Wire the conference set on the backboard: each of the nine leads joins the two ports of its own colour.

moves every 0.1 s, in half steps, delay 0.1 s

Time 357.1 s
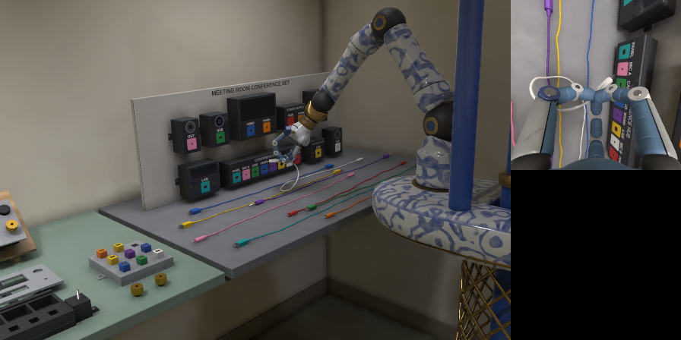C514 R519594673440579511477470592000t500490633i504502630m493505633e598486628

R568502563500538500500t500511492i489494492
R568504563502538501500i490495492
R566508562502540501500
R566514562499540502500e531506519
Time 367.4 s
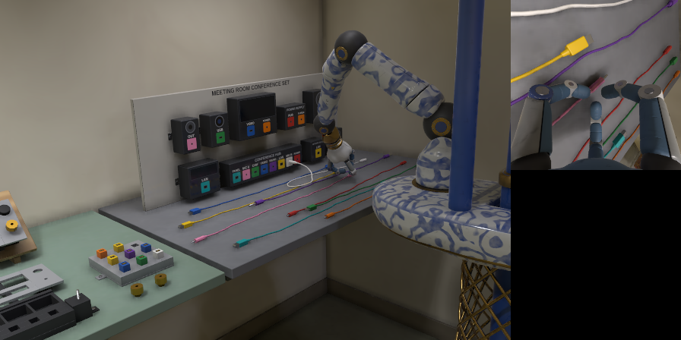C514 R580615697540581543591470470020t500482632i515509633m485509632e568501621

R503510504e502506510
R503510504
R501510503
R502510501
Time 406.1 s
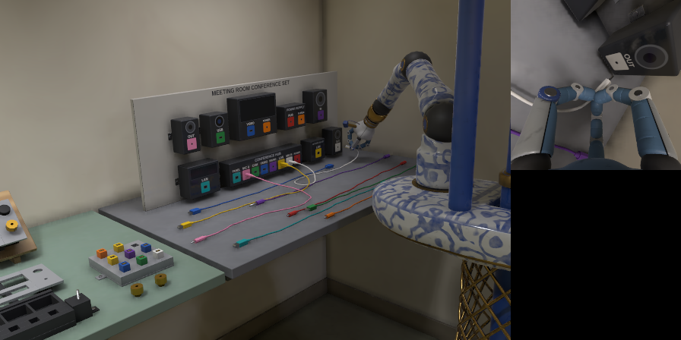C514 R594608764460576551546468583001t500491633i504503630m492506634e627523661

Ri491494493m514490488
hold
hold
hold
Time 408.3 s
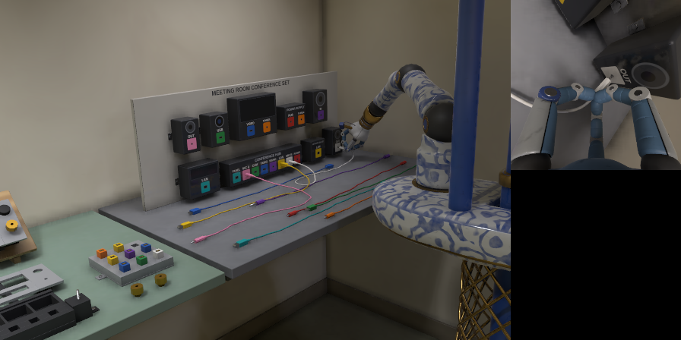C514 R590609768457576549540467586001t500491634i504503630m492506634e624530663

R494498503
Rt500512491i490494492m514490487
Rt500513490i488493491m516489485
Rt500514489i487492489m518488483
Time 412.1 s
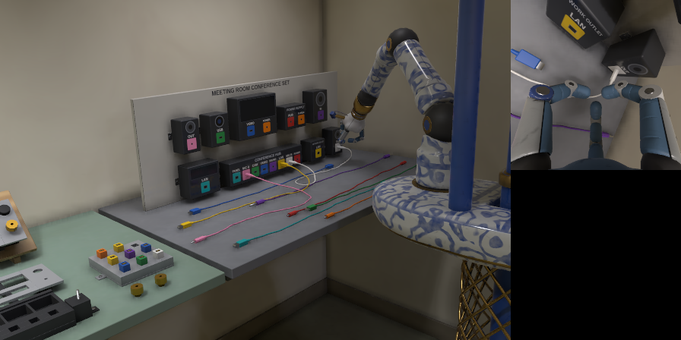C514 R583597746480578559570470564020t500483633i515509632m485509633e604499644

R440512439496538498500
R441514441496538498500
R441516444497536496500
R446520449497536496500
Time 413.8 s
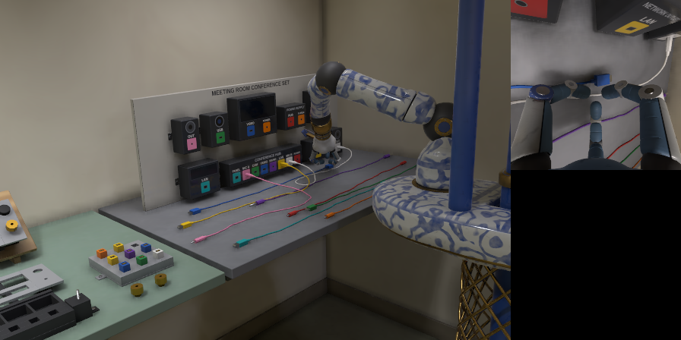C514 R564612726516582555594471515020t500483633i515509632m485509633e553523620

R500504509500504500500
R500504509500504500500
R500504509500504500500
R500506509500506500500
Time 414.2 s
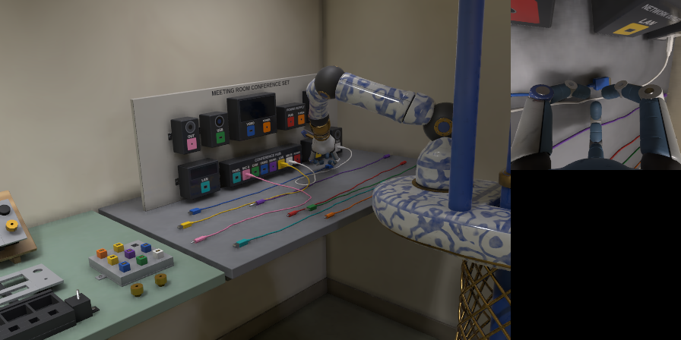C514 R564613728518582554595471513020t500483633i515509632m485509633e553527621

R500504509
R502506510502504501500
R502506510502504501500
R500506509500504500500
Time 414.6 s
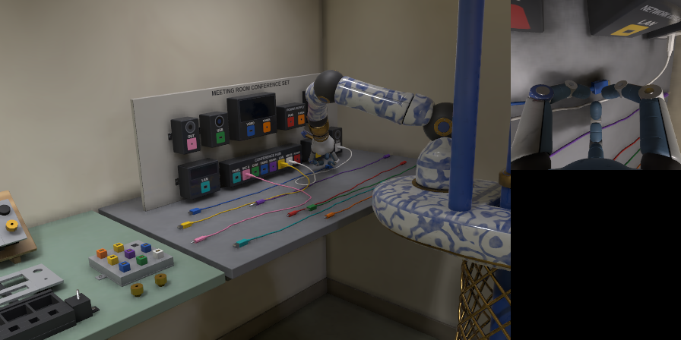C514 R564614730520582554595471509020t500483633i515509632m485509633e552530622

R501506507500504500500
R502506508
R501508507500502500500
R502510505
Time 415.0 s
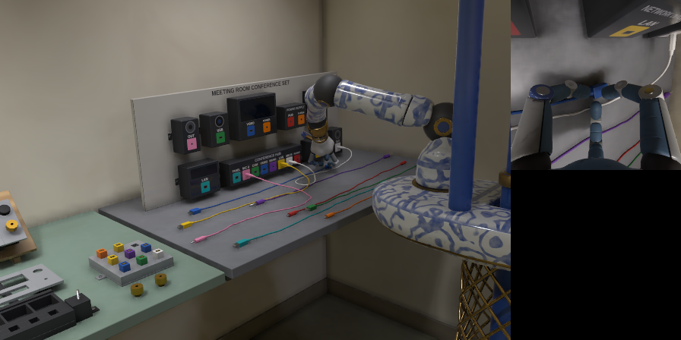C514 R565615732521582554595471507020t500483633i515509632m485509633e552532624

R501510503
R502510501
R502512501
R502512501
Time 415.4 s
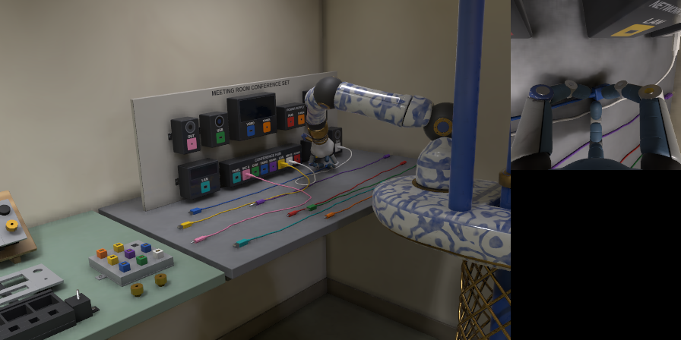C514 R565617732521582553595471507019t500483633i515509632m485509632e552534624

R502510501
R502510501
R500500500
hold
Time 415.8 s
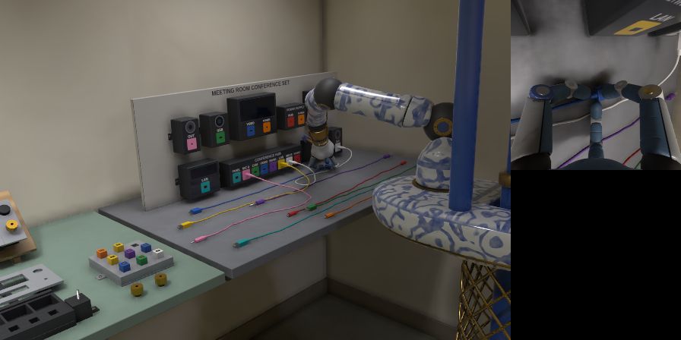C514 R565618732521582553596471507019t500483632i515509632m485509632e552534625

hold
Rm499499501
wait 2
R502502501t500502500i498499500m501498500
R504504502t500505500i496497500m504497500
R504508502
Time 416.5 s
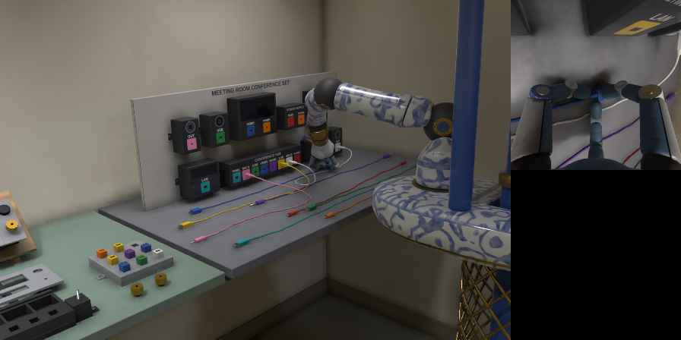C514 R565618732521582553595471507018t500484633i514509632m486509633e552534625

R502508501t500505500i496497500m504497500
Rt500504500i496497500m504497500
Rt500502499i496498498m503497498
Rt500504497i494497496m505496496
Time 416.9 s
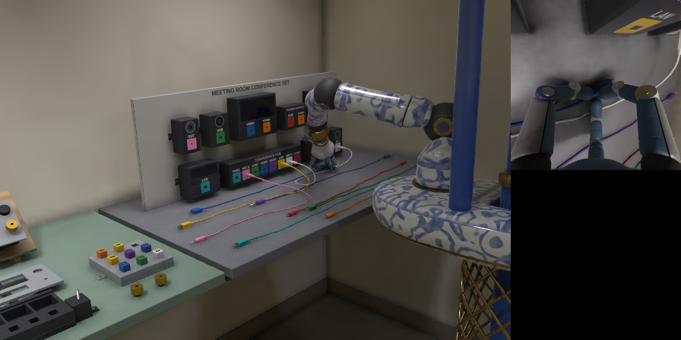C514 R565618732521582553595471507011t500488633i512507633m489508634e552534625

R501508503i493496496m506496496
R501508503499500502500
R502506501
R501500498i496498499
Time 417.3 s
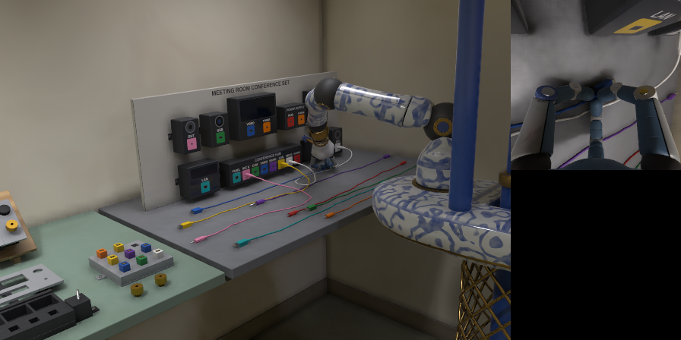C514 R565619732521582553596472507006t500488632i509505630m492506631e553534625

R500492496
R500482491t500504498i498499500m503497498
R500476487i498499499m504496497
R499474484t500504498i497498498m505496496
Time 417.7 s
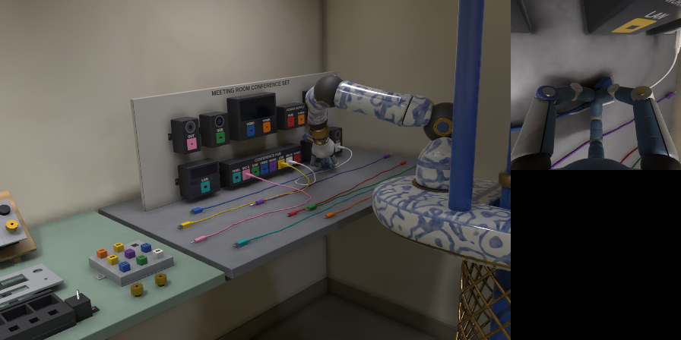C514 R565616730521582553596472507002t500490632i506504630m492506632e552531623

R500472484t500505498i496498498m506495496
R501476485t500505497i496497497m507495495
R499480488t500506496i495497497m508495494
R499490493t500507496i494497496m509494493
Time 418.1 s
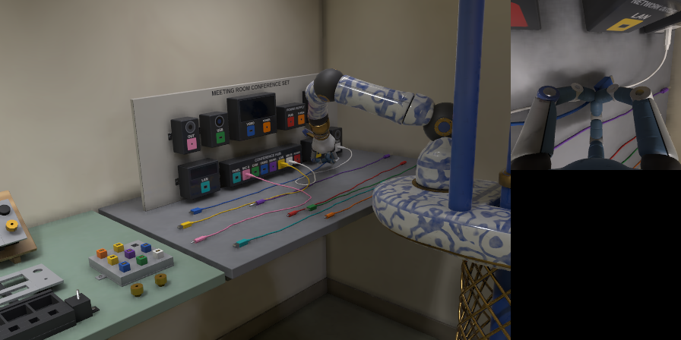C514 R565611727520582553596472507001t500491632i506503630m492506632e552527620

Ri493496496
Rt500508495i493496495m510493492
Rt500508494i492495494m511492491
R501496498t500509493i491495493m512492490
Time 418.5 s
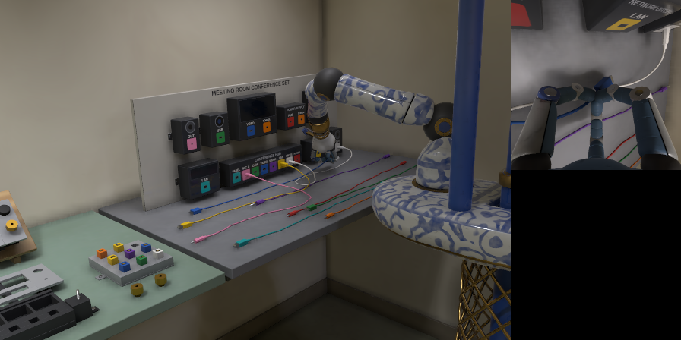C514 R565611727521582553596472507001t500491632i505503630m492506632e552526619

R498478492501498498500
R492456485503492499500
R478434468504482497500
R467424455505472498500
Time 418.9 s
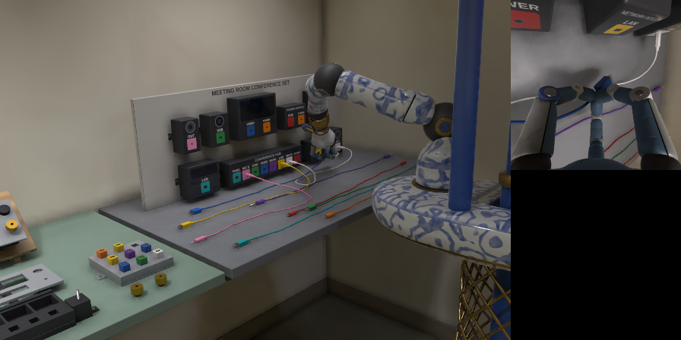C514 R563603724518581556595471512001t500491632i505503630m492506633e552519614

R453438443505466498500t500510493i490494492m513491489
R445464437505462498500t500511492i489493491m515490487
R437486435506462497500t500510493i490494492m514491489
R436494432505462498500t500511492i488493491m515490487
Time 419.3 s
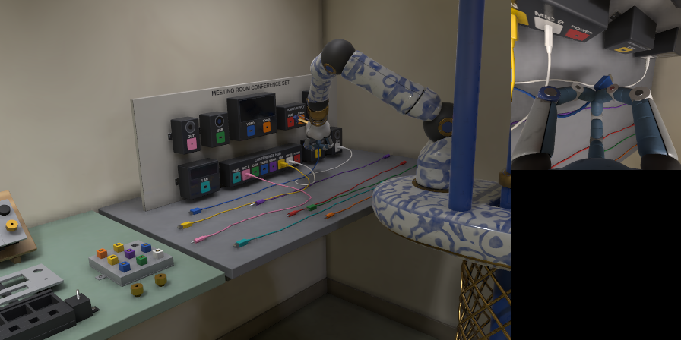C514 R552594711503578562588468535001t500491632i505503630m492506633e557504603

R436498432505462498500t500513491i487492489m516489485
R435500431504460500500t500514490i486492488m517489484
R435502431506460501500
R435504434506462501500
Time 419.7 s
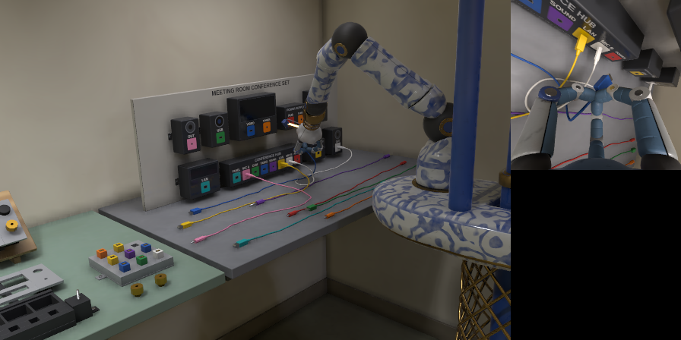C514 R538594697486575564575466557000t500492633i505503631m493506633e565494599

R437508435506462501500
R438516438504460502500
R441534453504460502500
R441548471505462503500
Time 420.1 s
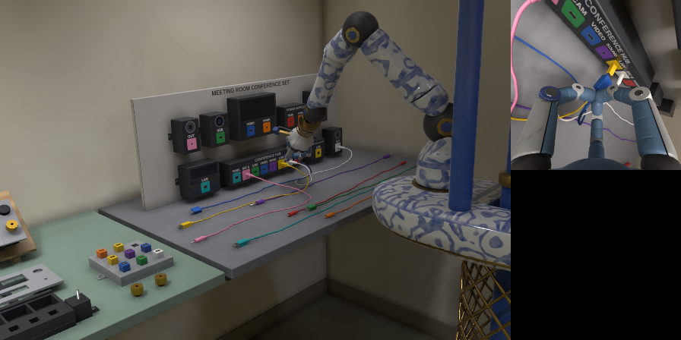C514 R524598685468573561556463574000t500492633i505503631m493507633e572489604

R444554500503468504500
R451552524503474504500
R464542533501480503500
R476530528501486503500
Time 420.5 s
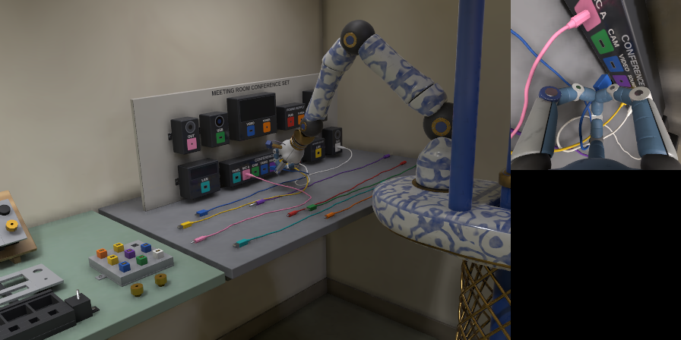C514 R513607687456570556542461582000t500492633i505503631m493507633e571497618

R491514518
R498506508t500512491i487492489m516489486
Rt500510493i490494492m513490489
hold
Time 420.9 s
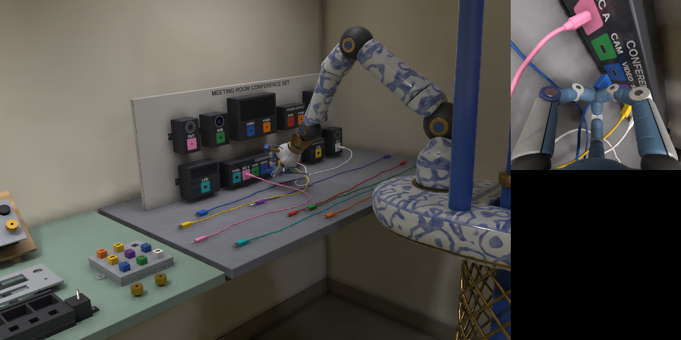C514 R512609689454570555540461583000t500492633i505503631m493507634e572499622

hold
Rm513490488
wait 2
R498500499502502501500
R496498500508506502500
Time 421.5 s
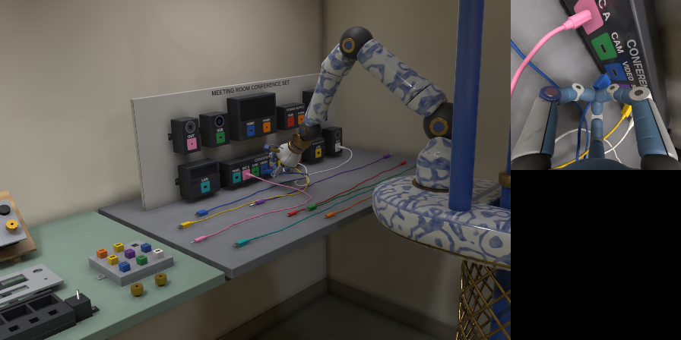C514 R512609689454570555540461583000t500492633i505503631m493506634e571499622

R495494502514508503500
R492492502516508504500
R495494504512508502500
R498500504
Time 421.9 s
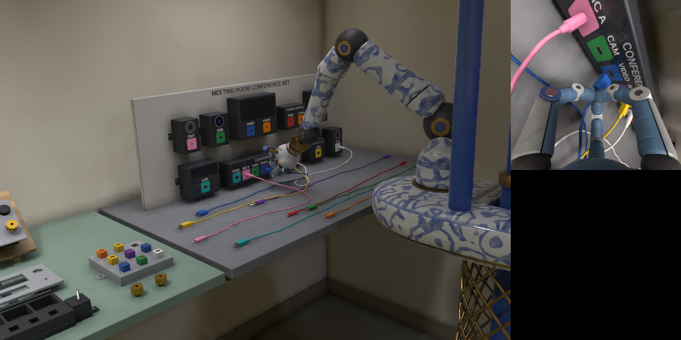C514 R511608690455564563545455577000t500492633i505503631m493506634e566501616

R500504504
R499504506
R497504505
R498504504
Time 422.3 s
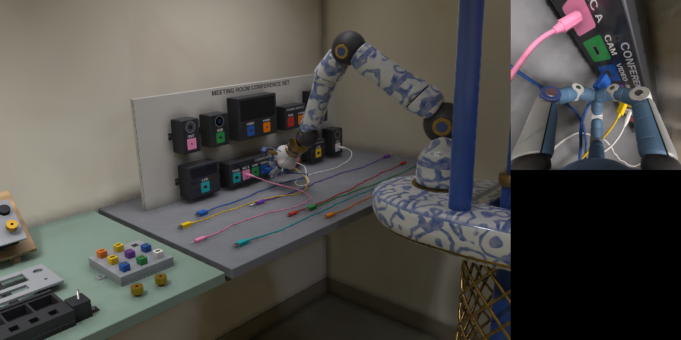C514 R510609691456563564546454576000t500492633i506503631m493506634e565502617

R500504504
R497500505
R494498506
R493498505t500511491i488493490m515489486
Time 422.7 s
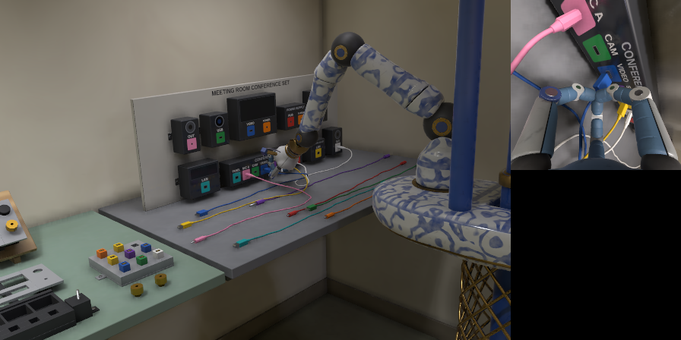C514 R510609692456563564546454576000t500492633i505503631m493506634e565502617

R494498506t500513490i486492488m516488484
R494498506t500514489i485491487m518488483
hold
hold
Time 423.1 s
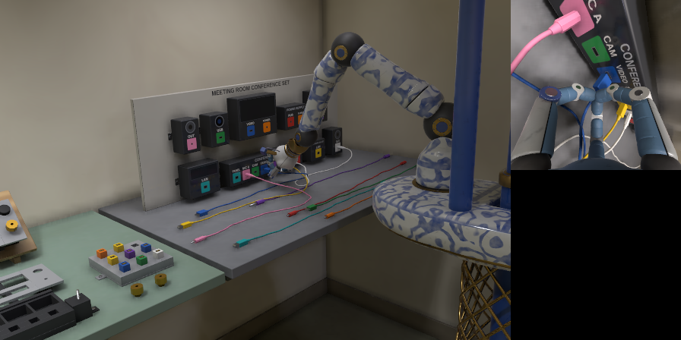C514 R510609692456563564546454576000t500492633i505503631m493506634e565502617

R492500507
R490500510
R489500512
R487498516
